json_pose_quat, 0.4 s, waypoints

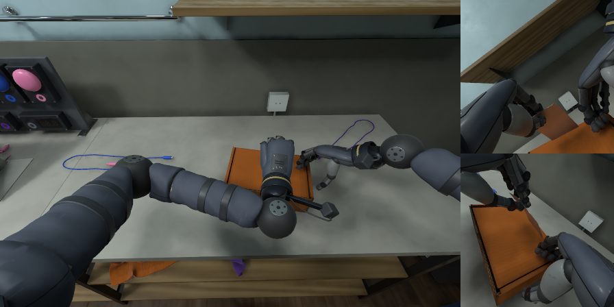R 539 -151 94, -12 31 -95, 76 64 11, 66, tips 15 6 125, 21 87 125, 4 87 126, -12 87 121, -28 90 109. L 540 -51 176, 79 1 -61, -61 0 -79, 0, tips 16 -39 124, 21 -50 126, 4 -51 126, -12 -48 121, -27 -49 109. Base. Head 10 45. Camera 129 13 562, 69 13 -71, 18 -98 0
{"right": {"position": [0.539, -0.151, 0.094], "rotation": [0.118, -0.409, -0.897, -0.116], "gripper": 0.066, "thumb": [0.015, 0.006, 0.125], "index": [0.021, 0.087, 0.125], "middle": [0.004, 0.087, 0.126], "ring": [-0.012, 0.087, 0.121], "little": [-0.028, 0.090, 0.109]}, "left": {"position": [0.540, -0.051, 0.176], "rotation": [0.315, -0.636, 0.633, -0.309], "gripper": 0.000, "thumb": [0.016, -0.039, 0.124], "index": [0.021, -0.050, 0.126], "middle": [0.004, -0.051, 0.126], "ring": [-0.012, -0.048, 0.121], "little": [-0.027, -0.049, 0.109]}, "base": [0.000, 0.000, 0.000], "head": [0.178, 0.789]}

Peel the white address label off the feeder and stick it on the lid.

{"right": {"position": [0.538, -0.150, 0.091], "rotation": [0.122, -0.410, -0.897, -0.112], "thumb": [0.015, 0.007, 0.124], "ring": [-0.013, 0.089, 0.122], "little": [-0.028, 0.089, 0.109]}, "left": {"position": [0.525, -0.051, 0.134], "rotation": [0.301, -0.642, 0.638, -0.300], "thumb": [0.017, -0.045, 0.122], "index": [0.021, -0.046, 0.124], "middle": [0.004, -0.049, 0.125]}}
